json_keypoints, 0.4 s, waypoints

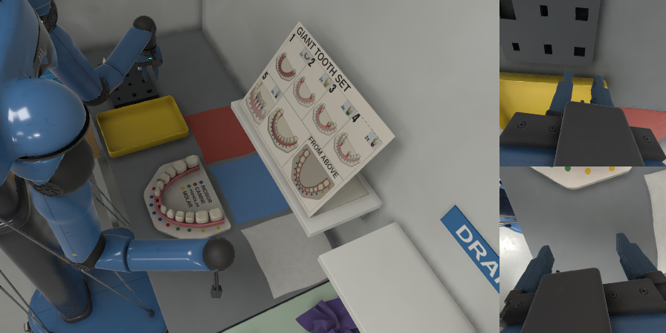R 340 -263 138, 2 36 -93, 100 -5 0, 94. L 384 527 108, 0 -1 -100, 100 -5 0, 30. Base. Camera 163 -695 1252, 30 50 -81, 92 -38 10
{"right": {"points": [337.4, -306.5, 250.4, 282.9, -260.4, 138.4, 396.7, -266.6, 138.5]}, "left": {"points": [384.0, 527.6, 228.1, 408.9, 525.6, 108.2, 359.3, 528.3, 108.1]}, "base": [0.0, 0.0, 0.000]}

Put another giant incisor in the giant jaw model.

{"right": {"points": [337.3, -306.5, 250.5, 282.7, -260.3, 138.5, 396.5, -266.5, 138.5]}, "left": {"points": [369.3, 663.2, 215.9, 393.9, 664.9, 95.9, 344.4, 662.1, 96.0]}, "base": [0.1, 0.1, 0.000]}
